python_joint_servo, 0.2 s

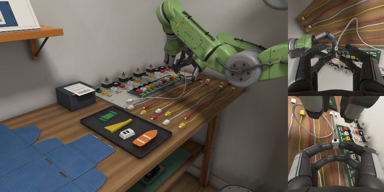R joints -7 -48 73 78 64 -80 24, 477 6 88, 45 67 -59, 87 -16 47, 11, tips 18 -14 130, 18 13 130, -18 6 129, -18 -6 129. L joints -2 -35 88 69 89 -142 -36, 447 54 162, 11 -52 -85, 35 82 -45, 48, tips 18 31 147, 18 -33 147, -18 -21 147, -18 18 147. Torso joints 646. Base. Camera -28 831 416, 60 -69 -41, -75 -66 1
right.servo_j([-0.126, -0.834, 1.280, 1.353, 1.115, -1.395, 0.420])
right.gripper.move(0.011)
right.move_thumb(0.018, -0.014, 0.130)
right.move_index(0.018, 0.013, 0.130)
right.move_middle(-0.018, 0.006, 0.129)
right.move_ring(-0.018, -0.006, 0.129)
left.servo_j([-0.038, -0.604, 1.535, 1.205, 1.548, -2.479, -0.634])
left.gripper.move(0.048)
left.move_thumb(0.018, 0.031, 0.147)
left.move_index(0.018, -0.033, 0.147)
left.move_middle(-0.018, -0.021, 0.147)
left.move_ring(-0.018, 0.018, 0.147)
torso.move(0.646)
base.move(0.000, 0.000, 0.000)

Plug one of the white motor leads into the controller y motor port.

right.gripper.move(0.000)
right.move_thumb(0.018, -0.011, 0.129)
right.move_index(0.018, 0.009, 0.128)
right.move_middle(-0.018, 0.003, 0.127)
right.move_ring(-0.018, -0.003, 0.127)
left.servo_j([-0.048, -0.599, 1.497, 1.223, 1.523, -2.446, -0.656])
left.move_middle(-0.018, -0.021, 0.146)
